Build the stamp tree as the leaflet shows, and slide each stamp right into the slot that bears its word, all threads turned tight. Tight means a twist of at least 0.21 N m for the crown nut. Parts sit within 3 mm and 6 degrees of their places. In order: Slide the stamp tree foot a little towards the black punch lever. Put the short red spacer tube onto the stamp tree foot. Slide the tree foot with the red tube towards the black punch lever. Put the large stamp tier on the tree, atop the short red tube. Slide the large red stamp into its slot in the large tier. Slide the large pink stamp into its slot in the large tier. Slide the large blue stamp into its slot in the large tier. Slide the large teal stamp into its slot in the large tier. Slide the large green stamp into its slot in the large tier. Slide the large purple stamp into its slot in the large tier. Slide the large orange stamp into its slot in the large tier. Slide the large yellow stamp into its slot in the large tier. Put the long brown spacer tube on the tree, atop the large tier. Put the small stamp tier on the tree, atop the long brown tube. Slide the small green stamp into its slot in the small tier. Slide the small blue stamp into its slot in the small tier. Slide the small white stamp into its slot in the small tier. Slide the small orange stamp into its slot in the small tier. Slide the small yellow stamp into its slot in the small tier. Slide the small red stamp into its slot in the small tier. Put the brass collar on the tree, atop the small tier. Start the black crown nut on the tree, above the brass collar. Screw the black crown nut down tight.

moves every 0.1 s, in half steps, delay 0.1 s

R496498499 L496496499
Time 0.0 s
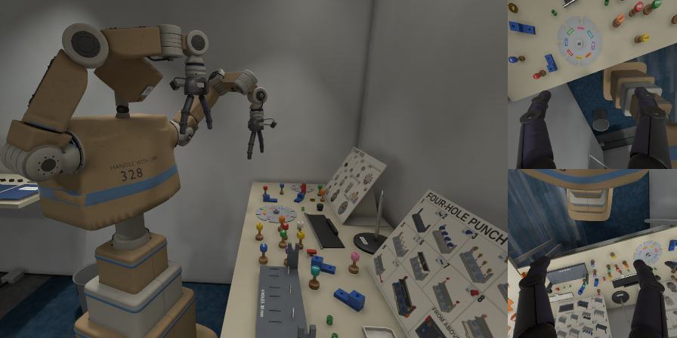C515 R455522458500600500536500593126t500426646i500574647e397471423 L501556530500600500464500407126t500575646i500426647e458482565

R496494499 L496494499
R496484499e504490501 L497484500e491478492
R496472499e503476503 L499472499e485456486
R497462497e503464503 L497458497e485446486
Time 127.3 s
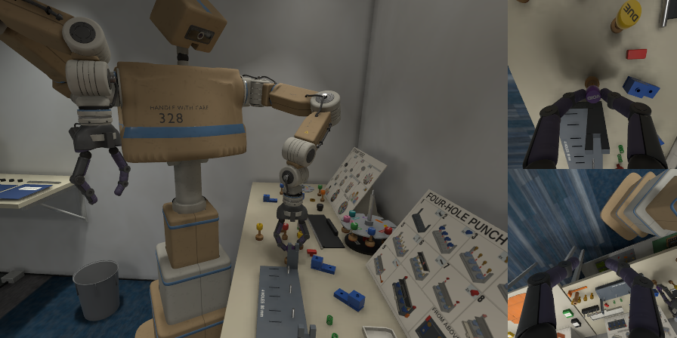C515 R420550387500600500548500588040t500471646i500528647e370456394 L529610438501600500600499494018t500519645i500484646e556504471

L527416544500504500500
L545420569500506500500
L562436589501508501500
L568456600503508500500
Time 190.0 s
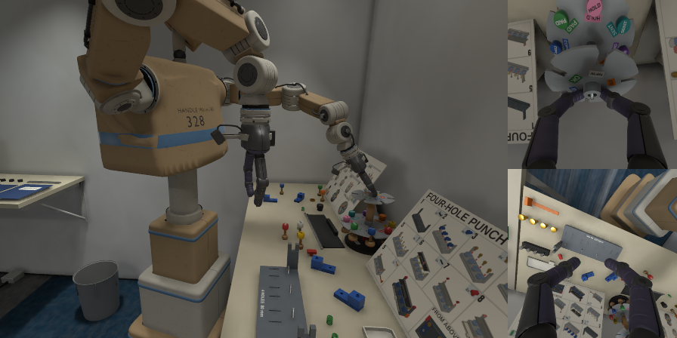C515 R500549383500600500471500596038t500473646i500527647e460461350 L603578471555583492515500599020t500518646i500482646e535498519

hold
hold
hold
L497498503t500491497i500513496
L497496503497500500500t500501500i500501500
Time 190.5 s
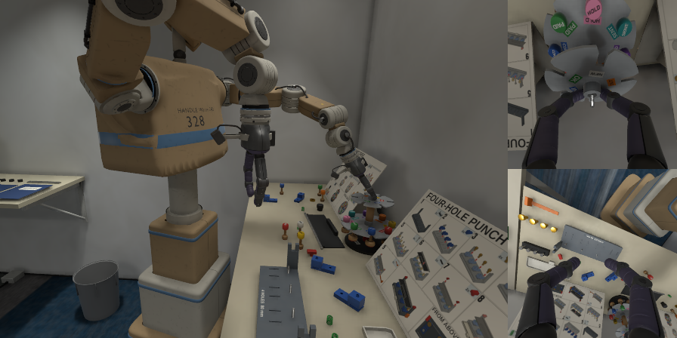C515 R500549383500600500471500596038t500473646i500527647e460461350 L603579471555583492516499599020t500518646i500482646e535499518

L497494503t500502500i500498500
L497490503t500504500i500496500
L496480504t500507500i500493500
L495468509500498500500i500493500
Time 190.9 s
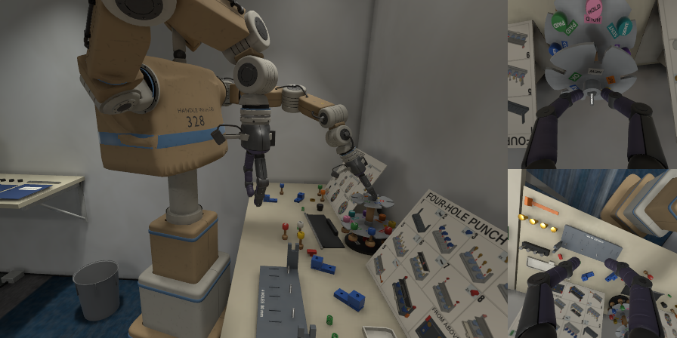C515 R500549383500600500471500596038t500473646i500527647e460461351 L603578471555583491516500599027t500522646i500478647e535499519

L493448529501496501500i500496500
L491436554500492503500
L488456590499488504500t500501500
L485494617500484506500e506488585
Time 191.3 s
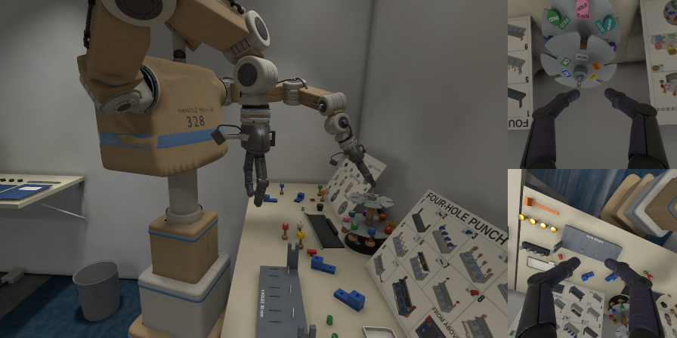C515 R500549383500600500471500596038t500473646i500527647e460461350 L602568478555583493511501599038t500527646i500473647e537492526

L483520631500482506500e501498591
L484532627500482506500
L484538627500482506500
L484538627500482506500
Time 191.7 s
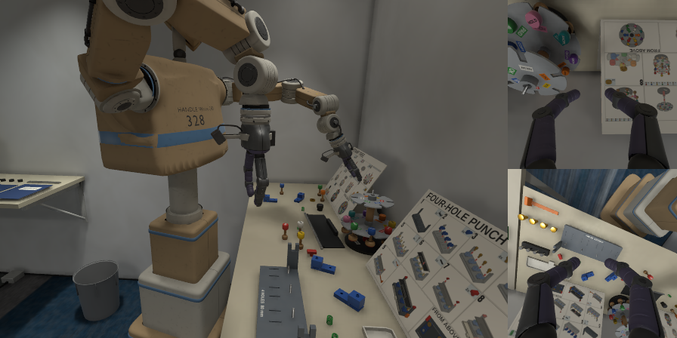C515 R500549383500600500471500596038t500473646i500527647e460461350 L599573505552585500499501600038t500528646i500473647e537491546

L483538625500482506500
L481538624500482506500
L483538622500482506500
L484538624500482506500e473510556
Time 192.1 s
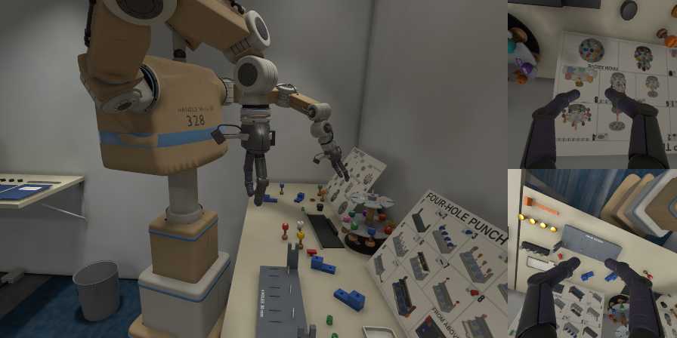C515 R500548383500600500471500596038t500473646i500527647e460461350 L596581532548587507485501599038t500528646i500473647e532495564

L485536622499482504500
L484536624499482504500
L484536624499482504500
L484536624499482504500
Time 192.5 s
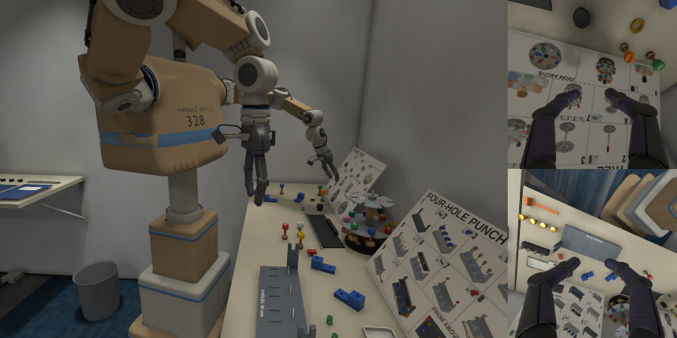C515 R500548383500600500471500596038t500473646i500527647e460461350 L593590558544589512473501596038t500528646i500473647e525498576

L483538625499482504500
L483538622499482504500
L485536614499484504500
L486534598499486501500
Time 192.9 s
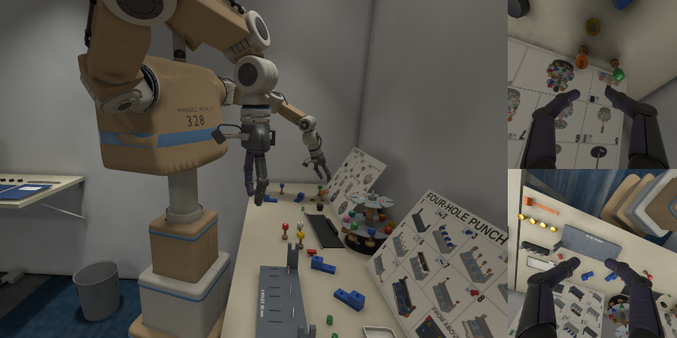C515 R500548383500600500471500596038t500473646i500527647e460461350 L590600587538591516459501591038t500528646i500473647e518504584

L489526566499490501500
L493518537
L496508513500498500500
L496502504
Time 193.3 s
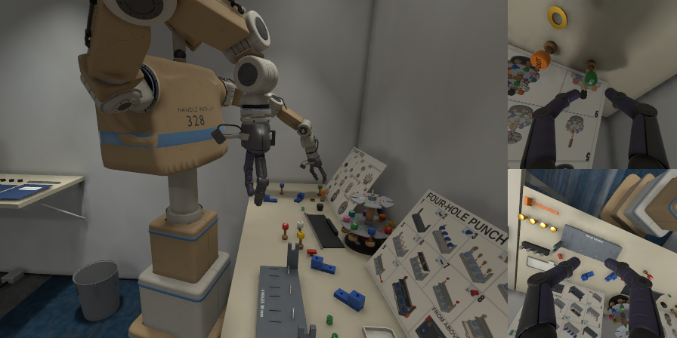C515 R500548383500600500471500596038t500473646i500527647e460461350 L589605597536592517455501589038t500528646i500473647e518507584

hold
hold
L497496497
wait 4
L497494494
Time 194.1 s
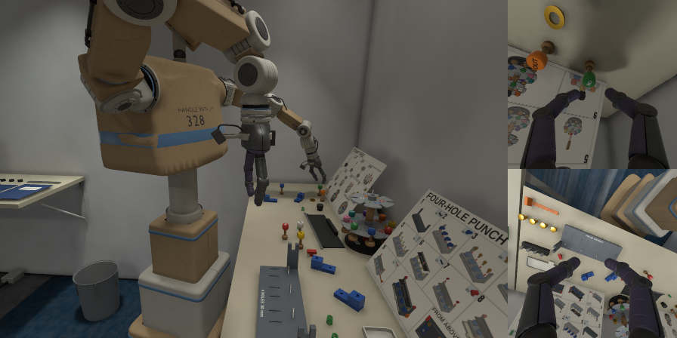C515 R500548383500600500471500596038t500473646i500527647e460461350 L588606597536592518455501589038t500528646i500473647e518507583

hold
hold
hold
L498510496503500500500
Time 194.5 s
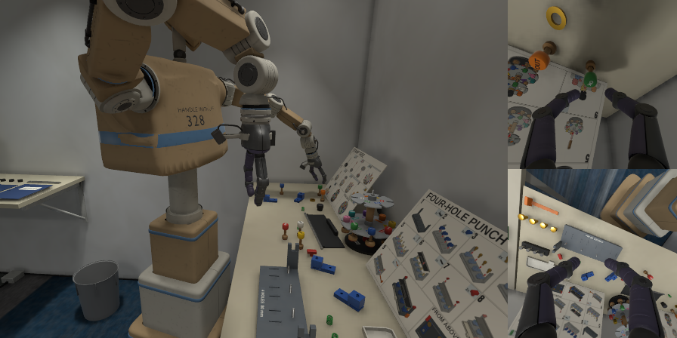C515 R500548383500600500471500596038t500473646i500527647e460461350 L588605597536592518455501589038t500528646i500473647e518507583

L501522493
L501532493
L498532496
L497522497
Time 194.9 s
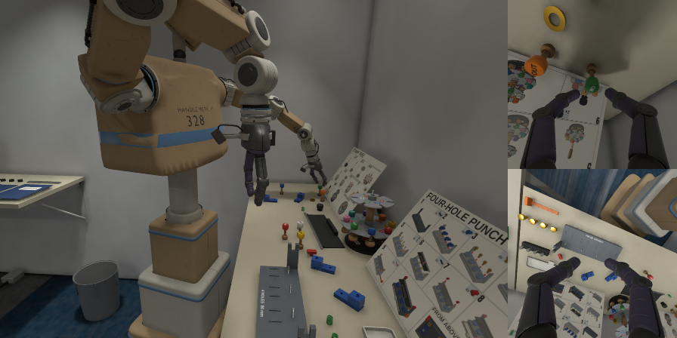C515 R500548383500600500471500596038t500473646i500527647e460461350 L589610596536591519455500589038t500528646i500473647e520511580

hold
hold
L496496499
hold
hold
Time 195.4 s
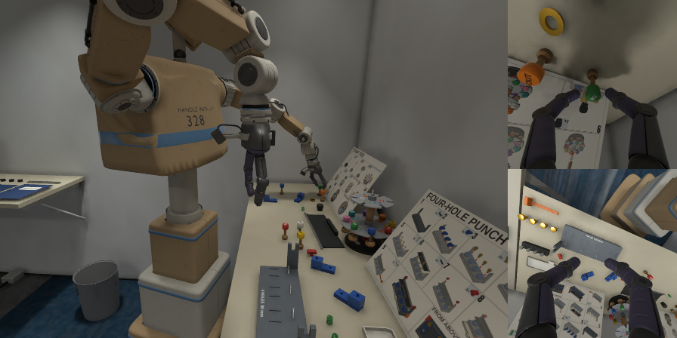C515 R500548383500600500471500596038t500473646i500527647e460461350 L589613596536591519455500589038t500528646i500473647e520513579

Lt500495500i500505500
hold
Lt500495500i500505500
Lt500495500i500505500
Lt500495500i500505500
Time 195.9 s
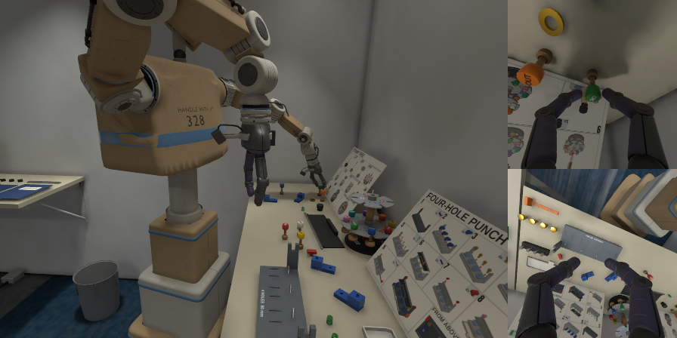C515 R500548383500600500471500596038t500473646i500527647e460461350 L589613596536591519455500589029t500523646i500477647e520513579

Lt500495500i500505500
Lt500495500i500505500
Lt500498499i500505498
Lt500493497i500512495
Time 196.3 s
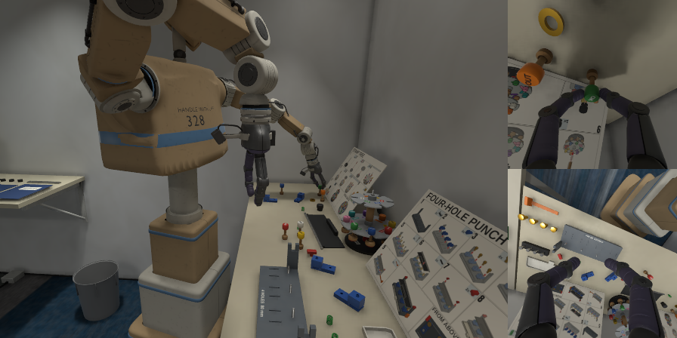C515 R500548383500600500471500596038t500473646i500527647e460461350 L589613596536591519455500589021t500518646i500481647e520513579

Lt500488495i500519492
L497494497t500487495
L497482497t500487495i500518493e504484498
L497462494
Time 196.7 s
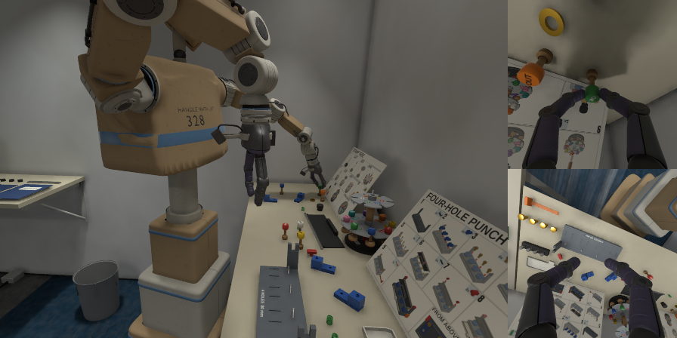C515 R500548383500600500471500596038t500473646i500527647e460461350 L589613596536591519455500589018t500518646i500483646e520513579

L492434482500502500500
L486414462500508500500
L477412433500514500500
L471424408500520500500
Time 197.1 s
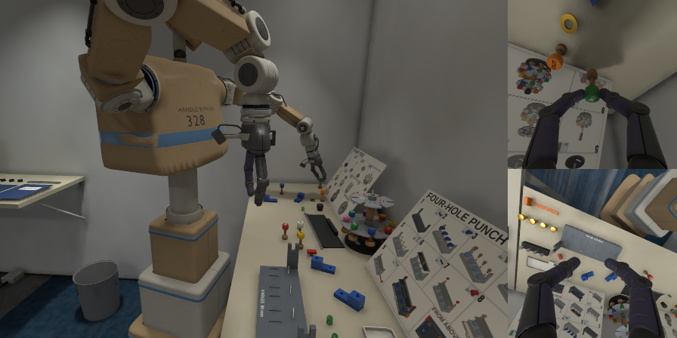C515 R500548383500600500471500596038t500473646i500527647e460461350 L588599591537591517458500591018t500518646i500483646e517504585

L467440388500524500500
L464456383499526501500
L462464378500526503500
L465464373499528501500e526484475
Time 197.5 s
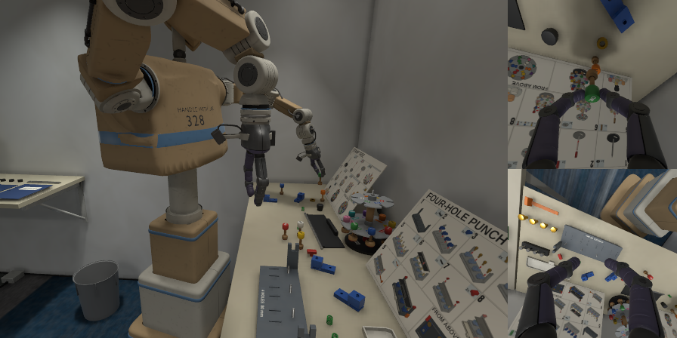C515 R500548383500600500471500596038t500473646i500527647e460461350 L581588568540591511474500597018t500518646i500483646e514498589

L469466374499528501500e535482465
L472464377501528501500e545482454
L478464374501528501500e551484441
L482464372499528501500e551480433
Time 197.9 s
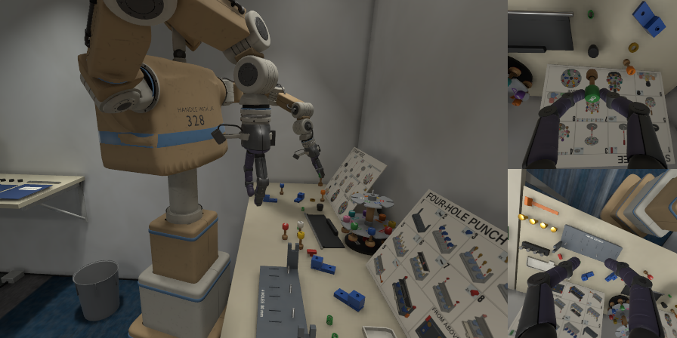C515 R500548383500600500471500596038t500473646i500527647e460461351 L575581542541591503494499600018t500518646i500483646e520494583

L489464370499528501500
L496464371500528500500
L502466377500526500500
L507464374499526501500
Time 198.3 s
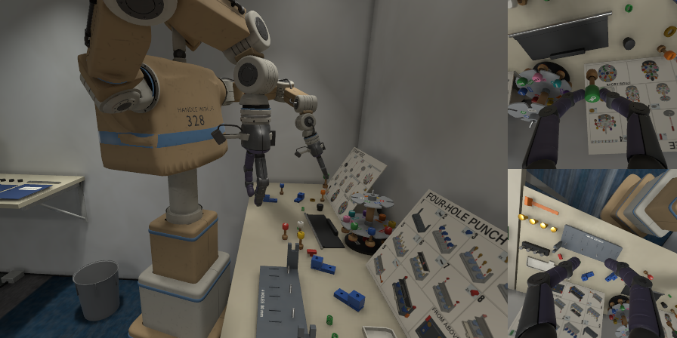C515 R500548383500600500471500596038t500473646i500527647e460461351 L574575514541591495514499599018t500518646i500483646e530490568

L513464373499526501500
L517464378500528500500
L522464376499528499500e514480399
L522466379499526499500
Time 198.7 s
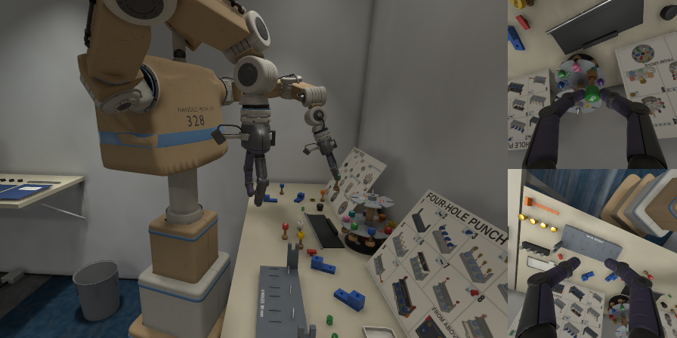C515 R500549383500600500471500596038t500473646i500527647e460461351 L578567484538592486535500594018t500518646i500483646e536486543

L523476377499526499500
L522494384499526499500
L520530407499522499500
L513560436499514499500
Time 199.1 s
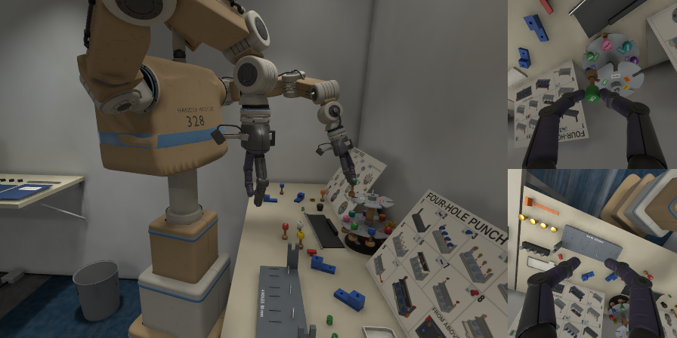C515 R500549383500600500471500596038t500473646i500527647e460461351 L583565462535592480550500586018t500518646i500483646e536485526

L507558469500506497500
L501540493500502497500
L499520504
L497508506
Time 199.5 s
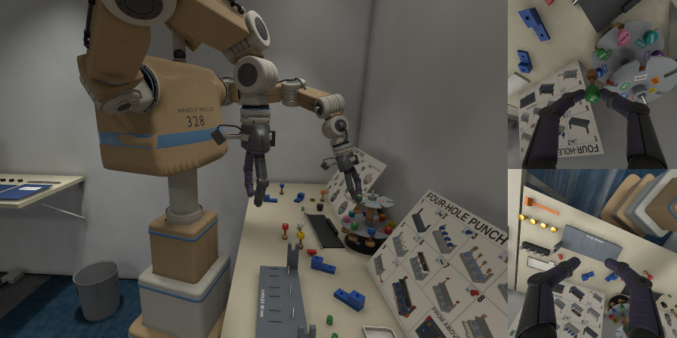C515 R500549383500600500471500596038t500473646i500527647e460461351 L584576455534592479554499584018t500518646i500483646e535493515

hold
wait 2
L497498503
hold
L497500506
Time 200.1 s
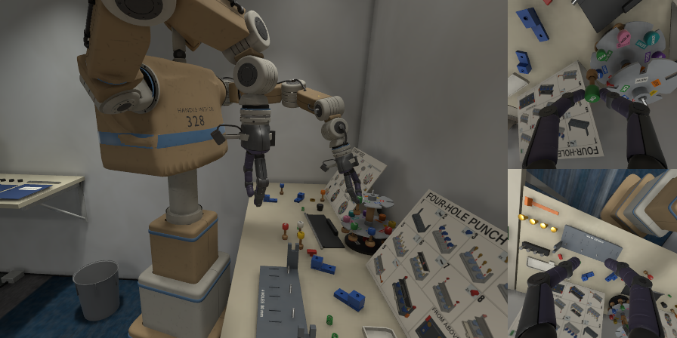C515 R500549383500600500471500596038t500473646i500527647e460461350 L584577455534591478554499584018t500518646i500483646e535494516

L498500509
hold
hold
L499498504
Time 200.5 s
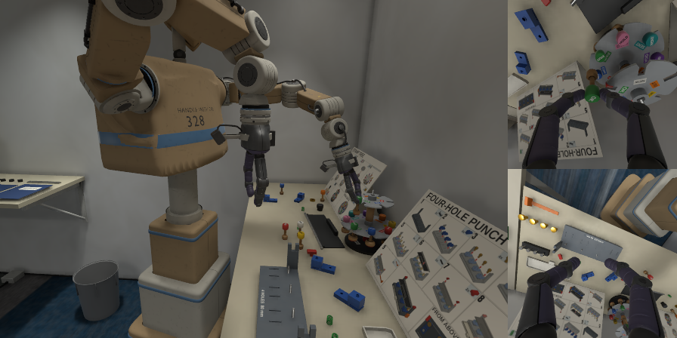C515 R500549383500600500471500596038t500473646i500527647e460461350 L584577456535591478554499584018t500518646i500483646e535494516

L509502514
L522506526499500501500
L528506531
L525504529
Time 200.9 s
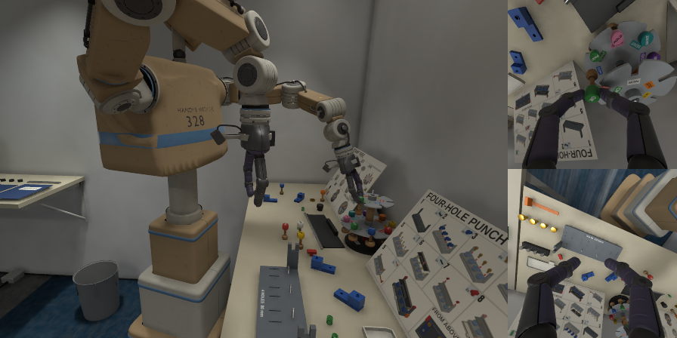C515 R500549383500600500471500596038t500473646i500527647e460461350 L588579459534591478554500584018t500518646i500483646e535495517

L521502525
L515502519
L508502512
hold
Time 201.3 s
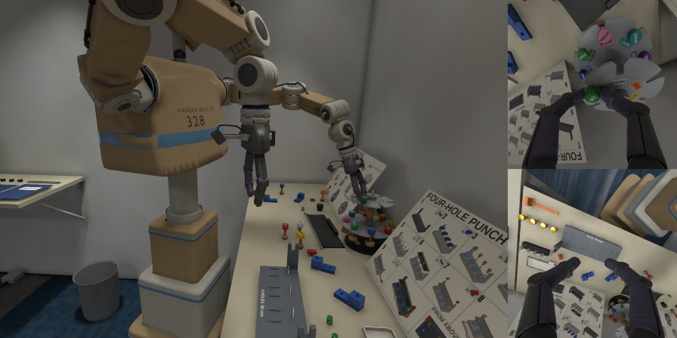C515 R500549383500600500471500596038t500473646i500527647e460461350 L592580463534591478554500584018t500517646i500483646e535496519

hold
hold
Lt500493497i500509497
Lt500501500i500501500
Lt500502500i500498500
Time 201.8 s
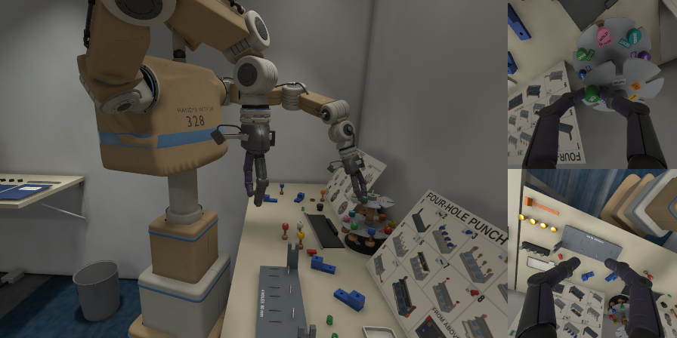C515 R500549383500600500471500596038t500473646i500527647e460461350 L592580463534591478554500584018t500517646i500482646e535497519

L496494504t500504500i500496500
L495482509t500509500i500492500
L488472516501502501500i500492500
L469470542505508507500i500495500e504466539
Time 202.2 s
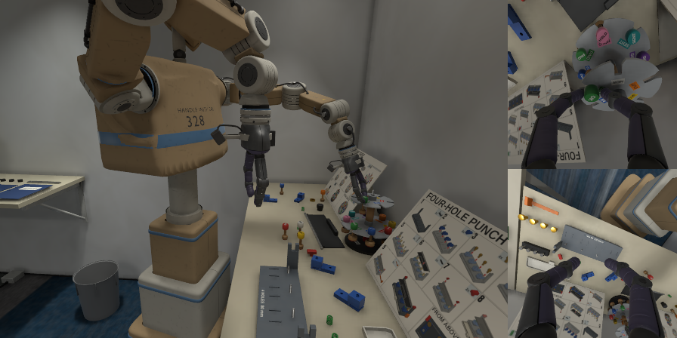C515 R500549383500600500471500596038t500473646i500527647e460461351 L592578464534591478554500584032t500525646i500476646e536494522

L449476570509514511500e509464570
L433492596511518515500e505474586
L428512605512518516500
L423522611513520518500
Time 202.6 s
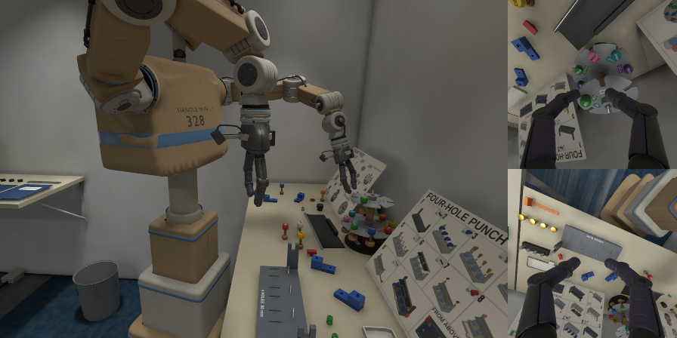C515 R500549383500600500471500596038t500473646i500527647e460461350 L583575477527594480561499579038t500528646i500473646e537489534

L422524608513520518500
L425526608516520518500
L428526611518520516500
L431526613518520516500
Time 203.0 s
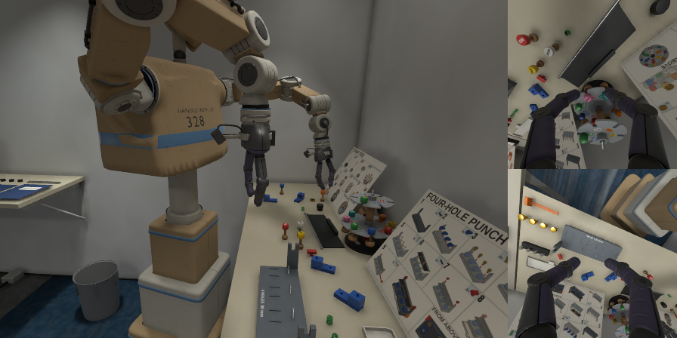C515 R500548383500600500471500596038t500473646i500527647e460462351 L568580499514598487572499570038t500528646i500473646e535489552

L435526615518520516500e481500553
L441526617518520516500
L447526623519520515500
L454526621519520512500
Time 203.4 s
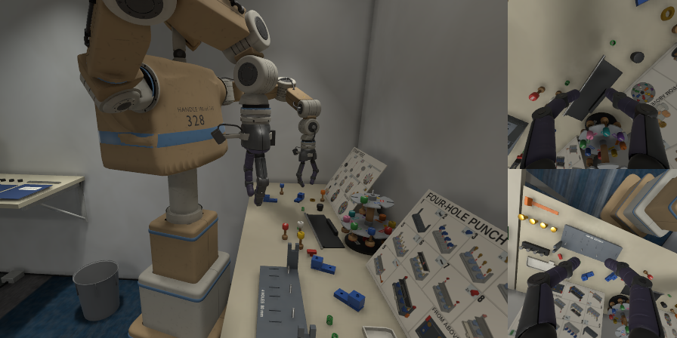C515 R500548383500600500471500596038t500473646i500527647e460461350 L553587527501600499582500557038t500528646i500473646e529489569

L460524621519520512500
L464524622520520510500
L470524622519520509500
L474524623520520508500
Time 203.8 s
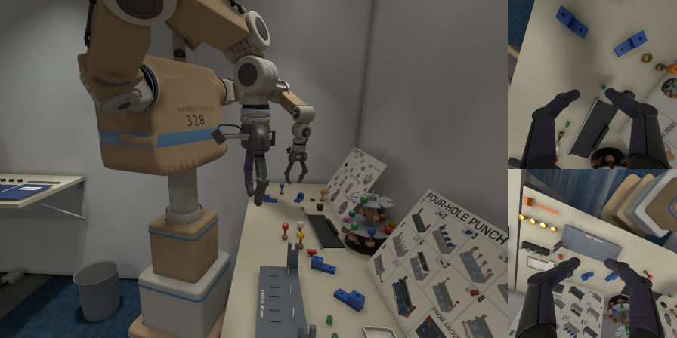C515 R500548383500600500471500596038t500473646i500527647e460461350 L546592550494599511589500546038t500528646i500473646e524491577

L476524627520518508500
Re504502504 L478524624521518506500e470528532
L478526624521520506500e469530531
L481526613520518505500e476528524
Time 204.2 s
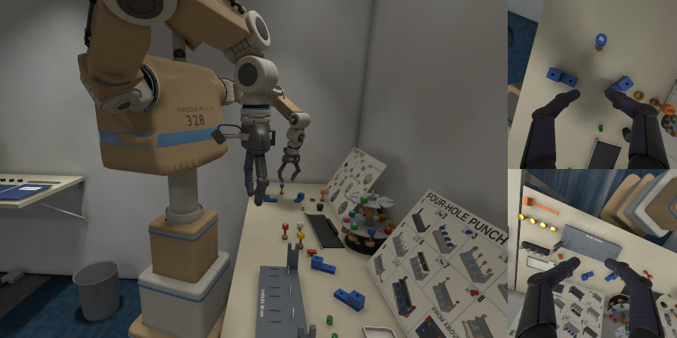C515 R500548383500600500471500596038t500473646i500527647e460461351 L541598577491596526594500533038t500528646i500473646e517495586

L482524600519516503500e477524519
L487520567513510501500e482524513
L493514537507506498500
L496508516504504498500
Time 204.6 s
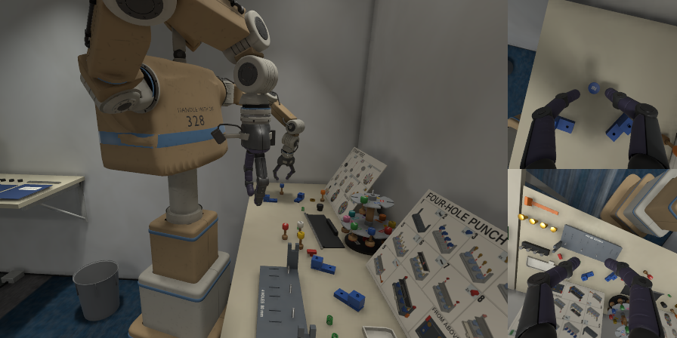C515 R500548383500600500471500596038t500473646i500527647e460461350 L538603598491592538597501522038t500528646i500473646e512501591

L499502504
hold
hold
hold
